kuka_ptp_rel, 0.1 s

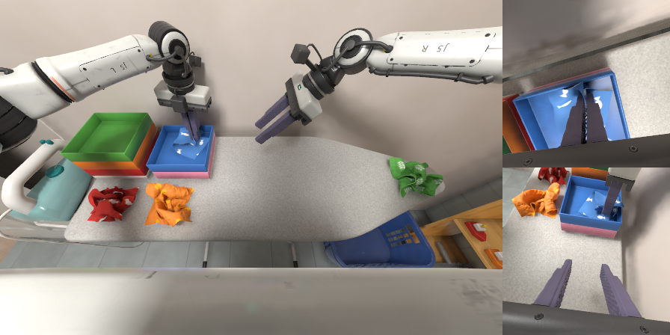R joints 105 37 -112 92 -46 48 126, 502 -27 1008, 0 65 -76, 100 0 1, 50. L joints 87 30 -85 78 -96 95 -140, 545 185 948, 1 7 -100, -14 -99 -7, 3. Torso joints 382. Base. Head 0 55. Camera 142 0 1340, 57 0 -82, 0 -100 0

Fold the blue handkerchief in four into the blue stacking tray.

R: PTP_REL {A1 0.00, A2 -0.07, A3 -0.01, A4 0.00, A5 -0.01, A6 -0.05, A7 0.05}
L: PTP_REL {A1 0.20, A2 0.28, A3 0.12, A4 0.52, A5 0.17, A6 0.28, A7 0.23}
L: GRIP(6.0)
